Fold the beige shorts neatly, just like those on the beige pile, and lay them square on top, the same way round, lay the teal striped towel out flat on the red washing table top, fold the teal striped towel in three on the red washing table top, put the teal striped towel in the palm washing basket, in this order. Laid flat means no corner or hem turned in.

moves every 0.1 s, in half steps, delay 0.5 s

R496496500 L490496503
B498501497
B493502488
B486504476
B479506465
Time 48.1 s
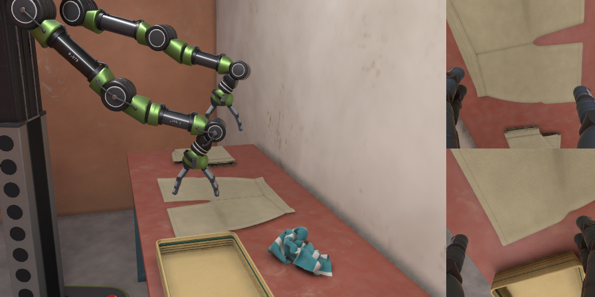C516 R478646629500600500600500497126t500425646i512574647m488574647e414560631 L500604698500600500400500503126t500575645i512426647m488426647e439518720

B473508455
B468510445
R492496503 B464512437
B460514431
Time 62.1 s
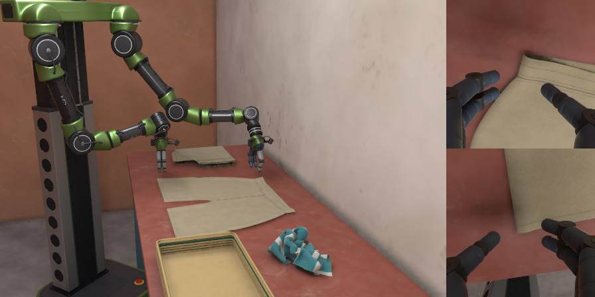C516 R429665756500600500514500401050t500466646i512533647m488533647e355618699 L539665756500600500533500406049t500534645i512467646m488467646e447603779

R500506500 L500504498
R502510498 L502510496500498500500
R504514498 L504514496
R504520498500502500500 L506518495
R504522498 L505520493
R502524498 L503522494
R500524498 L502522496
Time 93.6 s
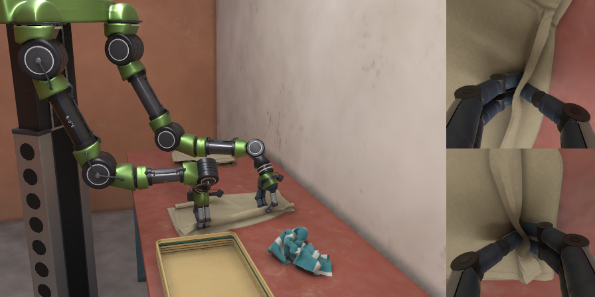C516 R482677626500600500540500409000t500494642i512508645m488507645e403615597 L543677659499600500561501421000t500506642i512494644m488494644e448611688

hold
R498498500 L498498498
R500494496502500500500 L498494496504500500500
R499488492506500501500 L499490494508500501500
R501484488510500503500 L501484490512500503500
R502480486512500503500 L503482488517500504500
R502480482512500503500 L502482486519500504500
R502482480515500504500 L502484484521500506500
R502486480517500504500 L504486483523500505500
R502490480517500504500 L504488481525500505500
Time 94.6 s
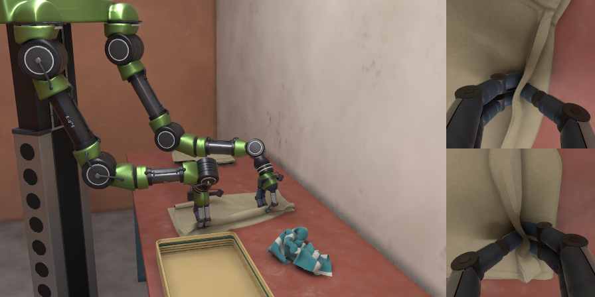C516 R482676625500600502540502409000t500494642i512508645m488507645e403615596 L543676659499600503561503421000t500506642i512494644m488494644e449611687

R500496480517500504500 L502494484525500505500
R500500478517500504500 L502498484525500505500
R500504480517500504500 L502500484523500505500
R502506480517500504500 L502504486523500505500
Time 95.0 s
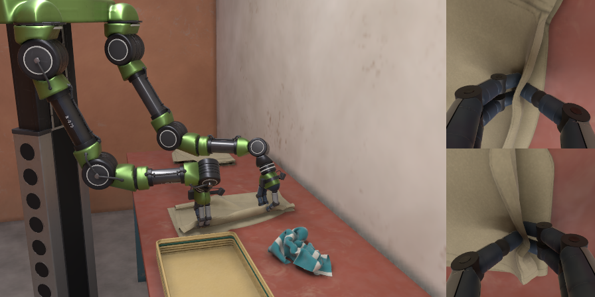C516 R482673623498600509540509409000t500494642i512508645m488507645e404615595 L544674657496599513561513422000t500506642i512494644m488494644e452609685

R502508482515500504500 L502508486521500506500
R500510484513500505500 L503510488519500504500
R498512486510500503500 L501508488517500504500
R499510490508500501500 L499508492512500503500
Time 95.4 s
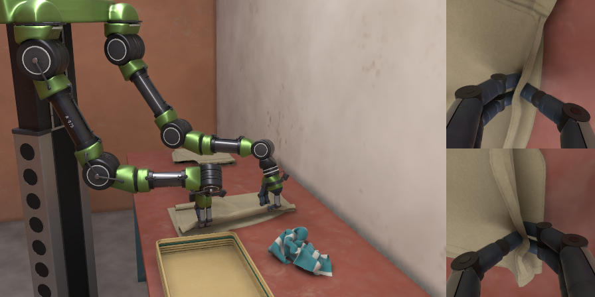C516 R483672620495598520540520411000t500494642i512507645m488507645e406614592 L545673654492596528560527425000t500506642i512494644m488494644e457605679

R497506494506500501500 L499504494508500501500
L498500498
hold
hold
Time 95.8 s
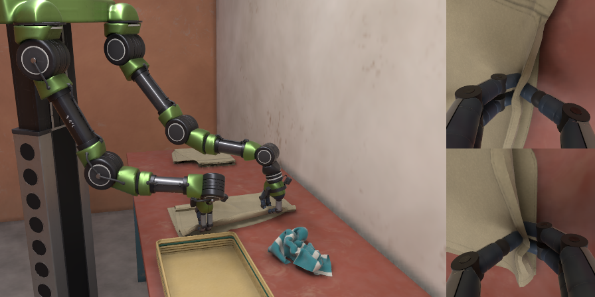C516 R484674617492595529539530413000t500494642i512507645m488507645e409613590 L545674652489591540559539429000t500506642i512494644m488494644e462600674

hold
R498498498t500513494i500489495m500489495 Lt500487493i500510495m500511495
Rt500504498i500496498m500496498 Lt500496499i500503499m500503499
Rt500494502i500504501m500505501 Lt500506503i500494502m500494502
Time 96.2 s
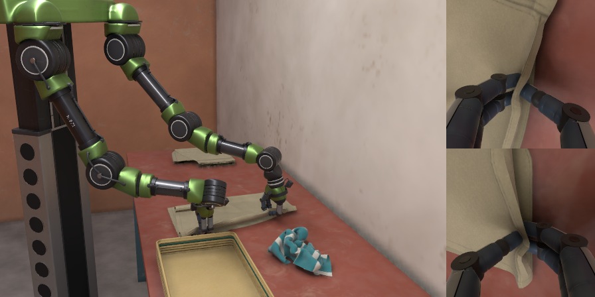C516 R484675615491594533539534414000t500494642i512507645m488507645e410612589 L546675651487588546559544432000t500506642i512494644m488494644e465597671

Rt500490504i500507502m500508502 Lt500510503i500491502m500491502
Rt500489504i500508502m500508502 L498496500t500511503i500490502m500491502
Rt500493502i500506501 Lt500507502i500494501m500494501
Rt500498501i500502501m500502501 Lt500502501m500498501
hold
Rt500498500i500503500m500503500 Lt500502500i500497500m500498500
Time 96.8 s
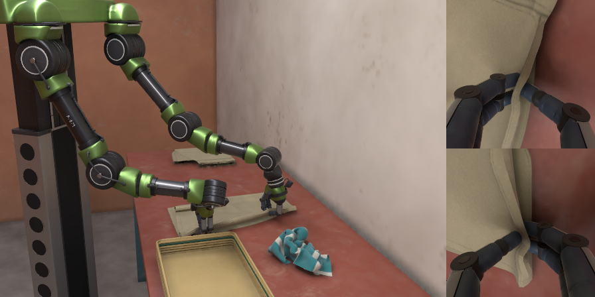C516 R484675615491594533539534414000t500492643i512509645m488509645e411612589 L546675651487588546559544432000t500508643i512492645m488491645e465597671

hold
Li500498500
Ri500501500m500501500
R498498498t500496500i500503500m500503500 L498496500t500504500i500497500m500496500
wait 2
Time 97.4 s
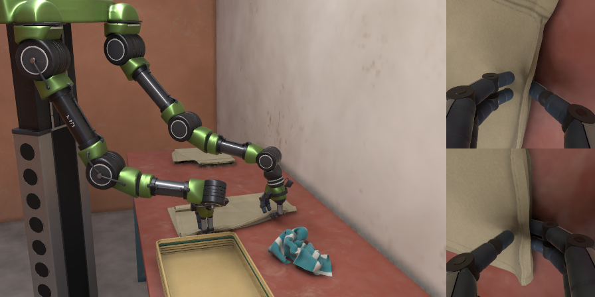C516 R484675615491594533539534414018t500482646i512517647m488517647e410612589 L546675651487588546559544432017t500518646i512483647m488483647e465597671

R498498500
Rt500497500i500504500m500504500 Lt500503500i500496500m500496500
R498496500 L498496498m500497500
Ri500503500
hold
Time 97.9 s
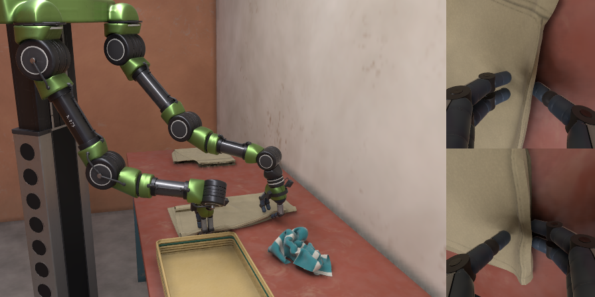C516 R484675615491594533539534414025t500478646i512520647m488520647e410612588 L546675651487588546559544432024t500522646i512480647m488480647e465597671

Rt500496500i500503500m500503500 Lt500504500i500497500m500496500
Ri500503500
Rt500497500 Lt500503500m500497500
hold
R500492498496500498500t500497500i500504500m500504500 L498492498498500500500t500503500i500496500m500497500
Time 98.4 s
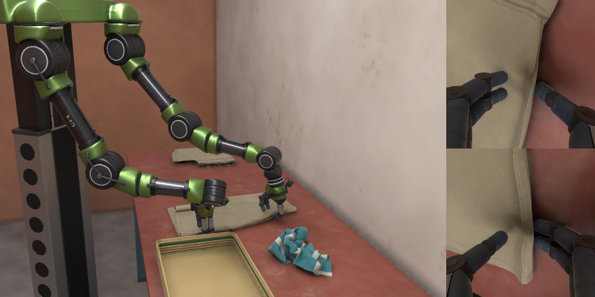C516 R484675615491594533539534414032t500475646i512524647m488524647e410612588 L546675650487588546559544432031t500525646i512476647m488476647e465597671

R500482496492500497500 L498480496494500499500
R500472496490500497500t500494500i500506500m500506500 L495472493492500497500t500505500i500494500m500494500
R497466494488500497500 L495468493490500497500
R500464496488500497500t500494500i500505500m500506500 L495466493490500497500t500506500i500494500m500494500
R500466496488500497500i500504500 L495466493490500497500
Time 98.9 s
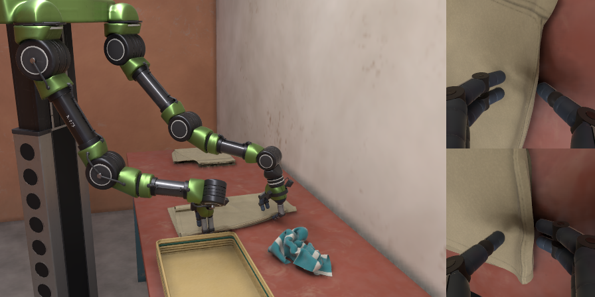C516 R484675615492594533539533414039t500471646i512527647m488527647e410612589 L546674650487588545559544432039t500529646i512473647m488473647e465597671

R500468496487500495500t500495500i500505500m500505500 L495466491490500497500t500506500i500495500m500495500
R499468494487500495500 L497466490490500497500
R499466494488500497500 L495468491490500497500
R499466494488500497500 L495468491490500497500
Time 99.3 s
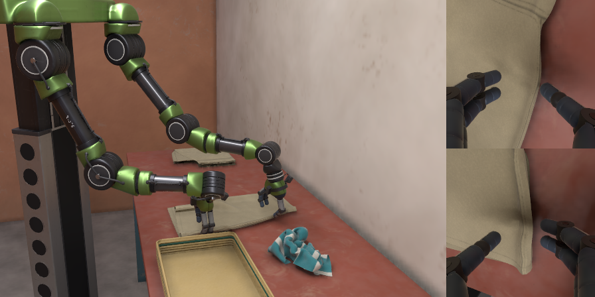C516 R484669614493596526539526412050t500466646i512533647m488533647e408613589 L546669649489591540559538429049t500534646i512467647m488467647e462600672

R500472496490500497500 L497472492490500499500
R498484498
L498492500498500500500
L498498500
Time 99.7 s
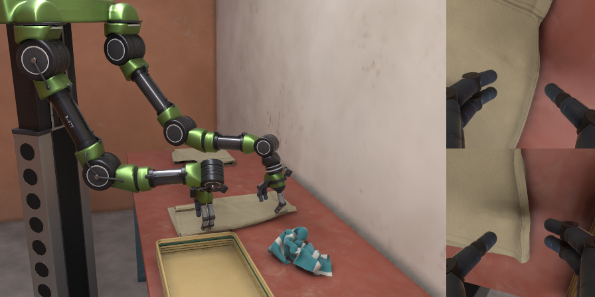C516 R484664612496598518540518410059t500461646i512537647m488537647e407614590 L545664647491594534560533427059t500539646i512463647m488463647e460602674

hold
hold
R498494500 L498494500
R498484500e504484500 L498484500e504484500
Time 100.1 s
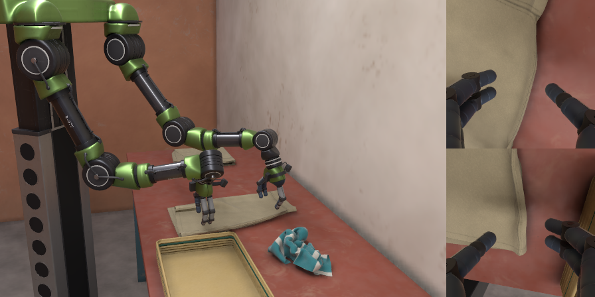C516 R484660612497599514540514409059t500461646i512537647m488537647e407614591 L545660646491595530560529425059t500539646i512463647m488463647e459603675

R498470500e504468500 L498470500e504468500
R498456500e504454500 L498454500e502454500
R498442500e506450499 L496442500e504448500
R498438500e506448499 L496436500e504448500
R498442500e506448499 L496442500e504448500
R498448500e504448500 L498448500e504448500
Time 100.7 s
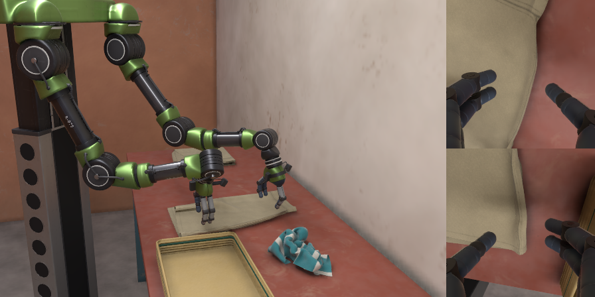C516 R484660612497599514540514409059t500461646i512537647m488537647e407613591 L545660646491595530560529425059t500539646i512463647m488463647e459602675

R498450500e504448500 L498452500e504448500
R498452500e504448500 L498450500e504448500
R498450500e504448500 L498448500e504448500
R498450500e504448500 L498448500e504448500
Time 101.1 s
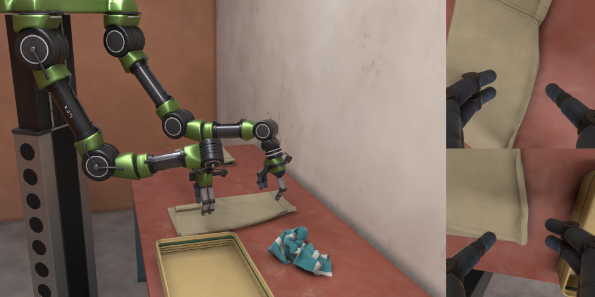C516 R485649612497599514540514409059t500461646i512537647m488537647e407603591 L545649646491595530560529425059t500539646i512463647m488463647e459592675

R498450500e504448500 L498450500e504448500
R498450500e504448500 L498450500e504448500
R498456500e504450500 L498456500e504448500
R498468500e502456500 L498468500e504454500
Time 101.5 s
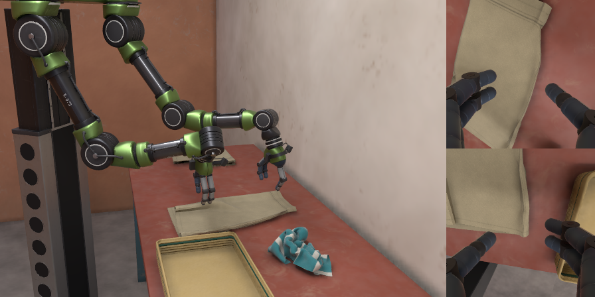C516 R485641612497599514540514409059t500461646i512537647m488537647e407596591 L545641646491595530560529425059t500539646i512463647m488463647e459585675

hold
hold
hold
hold
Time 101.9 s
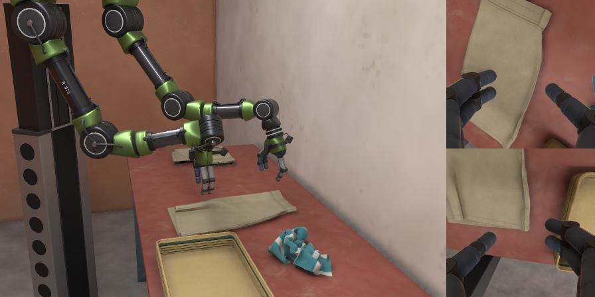C516 R485631612497599514540514409059t500461646i512537647m488537647e407585591 L545631646491595530560529425059t500539646i512463647m488463647e459574675

hold
B500500501
B502498509
B504494521
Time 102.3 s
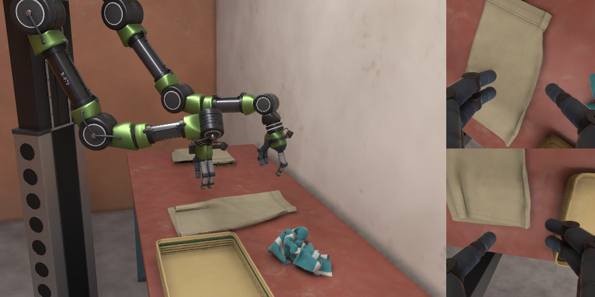C516 R485629612497599514540514409059t500461646i512537647m488537647e407582591 L545629646491595530560529425059t500539646i512463647m488463647e459571675

B506490535
B509488546
B511486556
B513484564
B514482570
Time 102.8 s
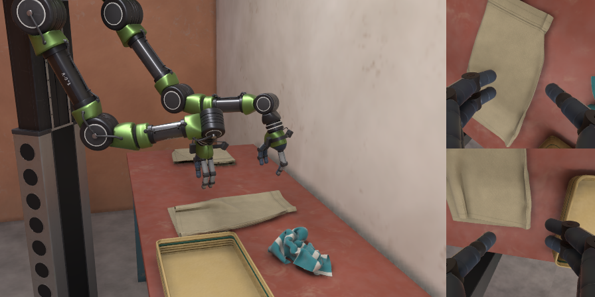C516 R485628614497599514542514410059t500461646i512537647m488537647e408582591 L545628649491595530561529427059t500539646i512463647m488463647e459571675

L496498500 B514481573
B514481574
R496498498 B514482572
B513483568
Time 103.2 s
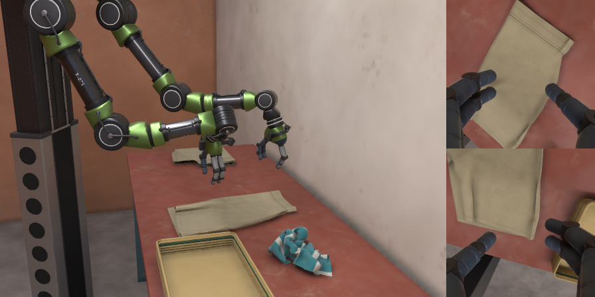C516 R492628625495599513555514418059t500461646i512537647m488537647e417582591 L546629668486595528572529437059t500539646i512463647m488463647e457571681

B512484561
B510487553
B508490542
B506492529
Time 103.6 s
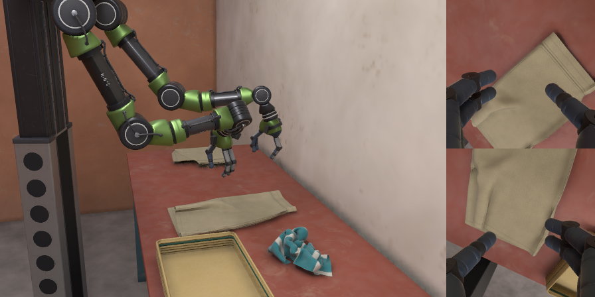C516 R499628645491599511574514434059t500461646i512537647m488537647e437582594 L540628701480595524585529457059t500539646i512463647m488463647e450571692

B503495516
hold
hold
hold
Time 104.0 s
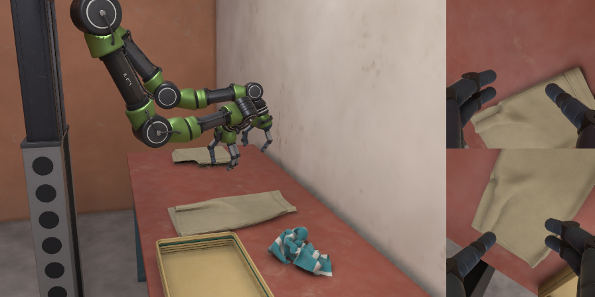C516 R501628658490599510583514446059t500461646i512537647m488537647e446582598 L533629720476595521591529470059t500539646i512463647m488463647e445571696

hold
hold
hold
hold
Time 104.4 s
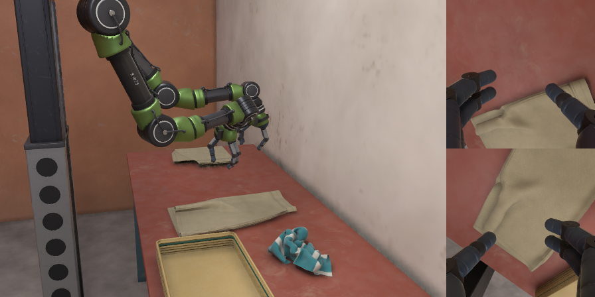C516 R501628662489599509585514449059t500461646i512537647m488537647e449582600 L530629724475595520592529474059t500539646i512463647m488463647e443571698

hold
hold
R500502498t500498500i500502500m500502500 L494500499502506502500t500501500i500498500m500498500
R504506496500498498500t500497500i500504500m500504500 L492504499502510504500t500503500i500496500m500496500
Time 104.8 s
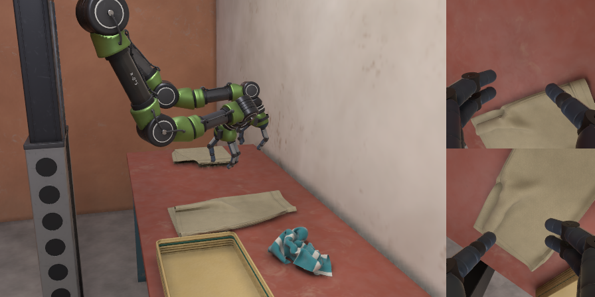C516 R501628662489599509585514449059t500461646i512537647m488537647e449582600 L530629724475595520592529474059t500539646i512463647m488463647e443571698

R506510495500496496500 L490508497503516506500
R505512493500496496500t500497500i500504500m500504500 L487510495505518507500t500504500i500496500m500496500
R507514493500494496500 L485512496505520507500
R507514491500494496500t500497500i500503500m500503500 L483512496505522509500t500503500i500497500m500497500
R507514491500494496500 L483512496505526509500
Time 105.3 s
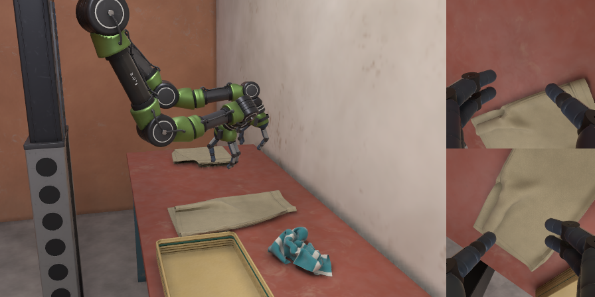C516 R501629662490599509585514449061t500460646i512538647m488538647e449582600 L530629724475595521591530472060t500540646i512462647m488462647e443571698

R507516491499494494500t500496500i500503500m500503500 L485512496505528509500t500503500i500497500m500497500
R509518491497494494500 L485512496505528509500
R509518489497492494500t500497500i500504500m500504500 L485514494503530510500t500503500i500496500m500497500
R509518489499492494500t500498500i500503500m500503500 L483516494503532512500i500497500
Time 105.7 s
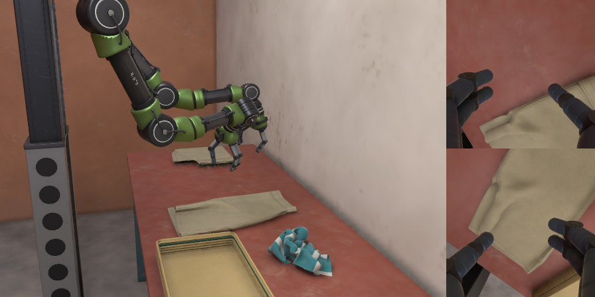C516 R502631661491599509587512452068t500457646i512542647m488542647e450582600 L528631724474593526586535463068t500543646i512458647m488458647e443572697

R509520489499492494500t500497500i500504500m500504500 L483516492503534512500t500503500i500496500m500496500
R509522487497490494500i500502500 L483516492503534512500m500497500
R509522487497490494500t500497500i500503500m500503500 L485518490503536512500t500503500i500497500m500496500
R509522487499490494500 L485520490501538512500
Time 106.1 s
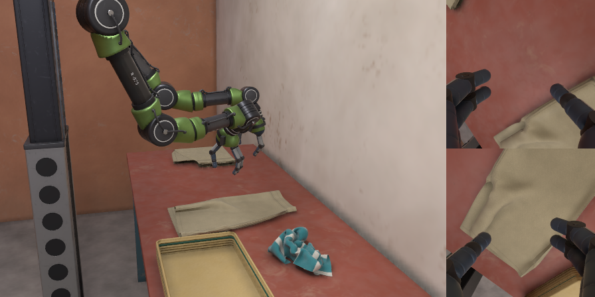C516 R504634659494600508589509455074t500454646i512545647m488545647e450581600 L526633724473590534576541450074t500546646i512455647m488455647e442572696

R509522487500490496500t500498500i500502500m500502500 L485520488501538512500t500502500i500498500
R508522485498488496500 L485520488499540512500
R508522485497488494500 L484520486499540512500
R508522485497488494500 L486520485499542512500
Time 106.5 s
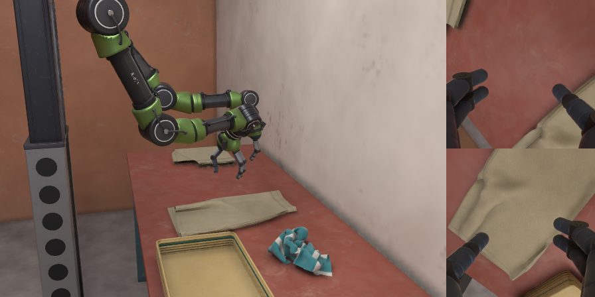C516 R506638658497600507591506460080t500451646i512548647m488548647e451581600 L523636723474588540563547438079t500549646i512452647m488452647e441573695

R506522483499488494500 L486520483497542512500
R506522483500486496500 L486522481497542512500
R504524483498486496500 L485524478495542513500
R504522483498486496500 L485524476495544513500
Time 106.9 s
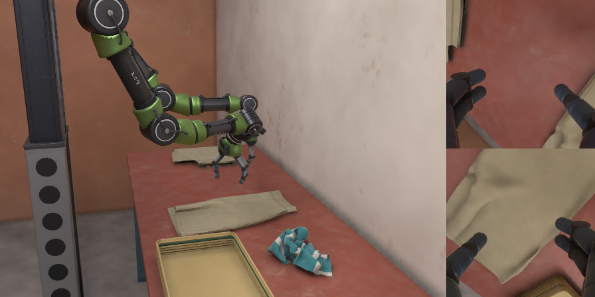C516 R508642655499600506594503466084t500449646i512550647m488550647e452581600 L521640721478586547543551426083t500551646i512450647m488450647e440573694

R504522483498486496500 L485524476493544511500
R504522481498486496500 L485524474491544511500
R502522482498486496500 L485524474491542511500
R502522482498486498500 L485524472489542511500
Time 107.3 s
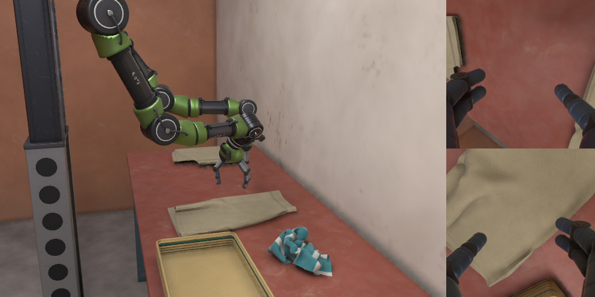C516 R510647652502600505596499473084t500449646i512550647m488550647e452581600 L519644718485585551518553417084t500551646i512450647m488450647e440574693

R502522482498484498500 L482524470489542511500
R502522482498484498500 L482524468487542512500
R500520482498486498500 L480524466487542512500
R498520482498486498500 L478524464487540510500
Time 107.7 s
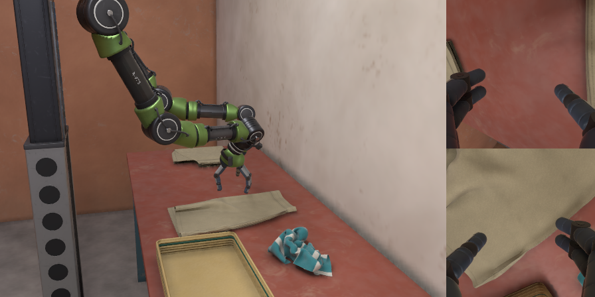C516 R511651649504600504598497482084t500449646i512550647m488550647e453580600 L517649714492586550490550414084t500551646i512450647m488450647e438575691

R498518482498486500500 L476524464487540510500
R496518482498484500500 L478522464485538510500
R496516482498484500500 L478522464485536510500
R496516482498486500500 L478520464483536510500
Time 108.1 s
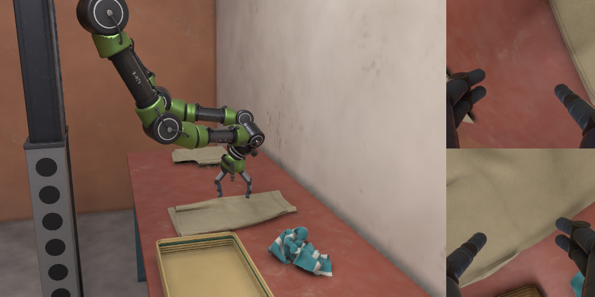C516 R512655646504600503600496492084t500449646i512550647m488550647e454580600 L515654709499589546464542417084t500551646i512450647m488450647e437576690

R496516482498486500500 L474520465483534510500
R496516484498486500500 L474518465483534510500
R496516484498486502500 L472516465485532508500
R494514485498488502500 L474514467485530508500
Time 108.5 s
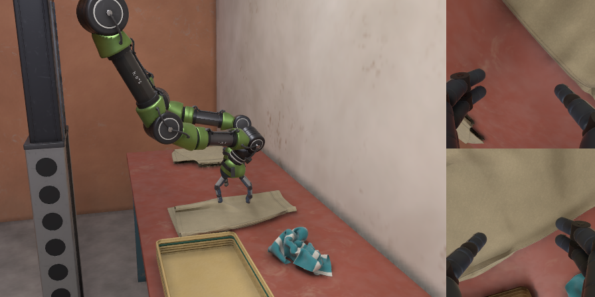C516 R512659643504600502600496502084t500449646i512550647m488550647e455580600 L511659701505593536439531427084t500551646i512450647m488450647e436577688

R494512485498488502500 L472514467485528508500
R494512485500488502500 L474512469483526508500
R494510485500488502500 L472512469483526508500
R494510487498488502500 L475510473485524508500
